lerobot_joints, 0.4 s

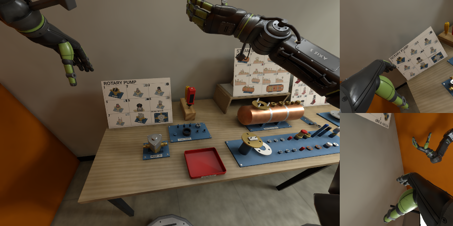R joints 108 59 -81 94 -13 11 -7, 597 -202 591, 80 17 58, -2 97 -26, 96, tips 15 -12 123, 21 106 124, 4 106 125, -13 107 122, -28 104 102. L joints 118 45 -77 92 84 -97 46, 505 221 418, 0 0 -100, -100 0 0, 96, tips 15 12 123, 21 -106 124, 4 -106 125, -13 -107 122, -28 -104 102. Torso joints 362. Base. Head -8 40. Camera 106 -12 560, 76 -10 -65, -14 -99 0
{"right_j1.pos": 108.1, "right_j2.pos": 59.2, "right_j3.pos": -81.5, "right_j4.pos": 94.2, "right_j5.pos": -12.8, "right_j6.pos": 11.3, "right_j7.pos": -7.3, "right_grip.pos": 100, "right_thumb_x.pos": 15.0, "right_thumb_y.pos": -12.1, "right_thumb_z.pos": 123.1, "right_index_x.pos": 21.1, "right_index_y.pos": 105.7, "right_index_z.pos": 124.2, "right_middle_x.pos": 4.0, "right_middle_y.pos": 106.4, "right_middle_z.pos": 125.3, "right_ring_x.pos": -12.5, "right_ring_y.pos": 106.7, "right_ring_z.pos": 121.6, "right_little_x.pos": -28.1, "right_little_y.pos": 104.4, "right_little_z.pos": 102.2, "left_j1.pos": 118.1, "left_j2.pos": 45.3, "left_j3.pos": -76.5, "left_j4.pos": 92.2, "left_j5.pos": 84.1, "left_j6.pos": -97.4, "left_j7.pos": 45.9, "left_grip.pos": 100, "left_thumb_x.pos": 15.1, "left_thumb_y.pos": 12.0, "left_thumb_z.pos": 123.1, "left_index_x.pos": 21.1, "left_index_y.pos": -105.6, "left_index_z.pos": 124.2, "left_middle_x.pos": 4.0, "left_middle_y.pos": -106.2, "left_middle_z.pos": 125.3, "left_ring_x.pos": -12.5, "left_ring_y.pos": -106.9, "left_ring_z.pos": 121.5, "left_little_x.pos": -28.1, "left_little_y.pos": -104.4, "left_little_z.pos": 102.2, "t1.pos": 362.1, "forward.pos": 0.0, "left.pos": 0.0, "turn_left.pos": 0.0, "pan.pos": -7.9, "tilt.pos": 40.2}

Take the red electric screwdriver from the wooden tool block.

{"right_j1.pos": 100.6, "right_j2.pos": 55.6, "right_j3.pos": -75.5, "right_j4.pos": 102.8, "right_j5.pos": -6.9, "right_j6.pos": -18.9, "right_j7.pos": 15.3, "right_grip.pos": 100, "right_thumb_x.pos": 14.9, "right_thumb_y.pos": -12.0, "right_thumb_z.pos": 123.1, "right_index_x.pos": 21.1, "right_index_y.pos": 105.6, "right_index_z.pos": 124.3, "right_middle_x.pos": 3.9, "right_middle_y.pos": 106.3, "right_middle_z.pos": 125.3, "right_ring_x.pos": -12.6, "right_ring_y.pos": 106.7, "right_ring_z.pos": 121.6, "right_little_x.pos": -28.2, "right_little_y.pos": 104.3, "right_little_z.pos": 102.2, "left_j1.pos": 118.1, "left_j2.pos": 45.4, "left_j3.pos": -76.5, "left_j4.pos": 92.4, "left_j5.pos": 84.1, "left_j6.pos": -97.4, "left_j7.pos": 45.9, "left_grip.pos": 100, "left_thumb_x.pos": 15.1, "left_thumb_y.pos": 12.0, "left_thumb_z.pos": 123.1, "left_index_x.pos": 21.1, "left_index_y.pos": -105.6, "left_index_z.pos": 124.2, "left_middle_x.pos": 4.0, "left_middle_y.pos": -106.2, "left_middle_z.pos": 125.3, "left_ring_x.pos": -12.5, "left_ring_y.pos": -106.9, "left_ring_z.pos": 121.5, "left_little_x.pos": -28.1, "left_little_y.pos": -104.4, "left_little_z.pos": 102.2, "t1.pos": 362.5, "forward.pos": 0.0, "left.pos": -0.1, "turn_left.pos": 0.0, "pan.pos": -7.9, "tilt.pos": 40.2}
